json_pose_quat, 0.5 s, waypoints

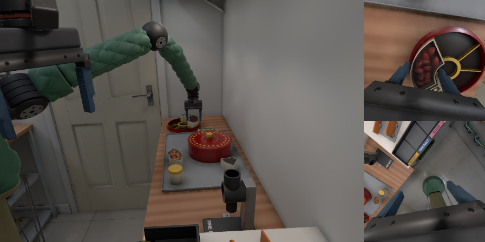R 637 80 1306, 0 0 -100, 0 -100 0, 110. L 237 1104 890, 0 0 -100, -86 -50 0, 72. Base. Camera 983 -77 1411, -54 76 -35, 82 56 -5
{"right": {"position": [0.637, 0.080, 1.306], "rotation": [0.001, 1.000, 0.000, -0.001], "gripper": 0.110}, "left": {"position": [0.237, 1.104, 0.890], "rotation": [0.001, 0.867, -0.498, 0.002], "gripper": 0.072}, "base": [0.000, 0.000, 0.000]}

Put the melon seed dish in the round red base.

{"right": {"rotation": [0.000, 1.000, 0.000, 0.000]}, "left": {"position": [0.285, 1.062, 0.966], "rotation": [0.000, 0.867, -0.498, 0.000]}}
